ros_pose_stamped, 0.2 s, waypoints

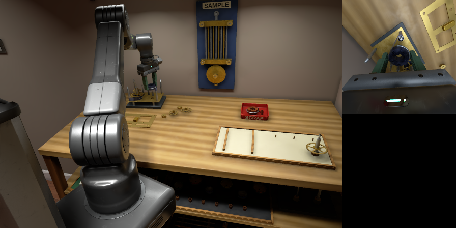R 670 371 112, 0 0 -100, -100 7 0, 54. Base. Camera -240 -450 592, 70 54 -47, 58 -81 -8
pose: {position: {x: 0.6704, y: 0.3708, z: 0.1124}, orientation: {x: 0.680, y: -0.733, z: 0.000, w: 0.001}}
gripper: {position: 0.0537}
base: {forward: 0.0000, left: 0.0000, turn_left: 0.000}

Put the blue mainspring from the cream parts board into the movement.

pose: {position: {x: 0.6708, y: 0.3709, z: 0.1079}, orientation: {x: 0.680, y: -0.733, z: 0.000, w: 0.000}}
gripper: {position: 0.0439}
base: {forward: 0.0000, left: 0.0001, turn_left: 0.000}
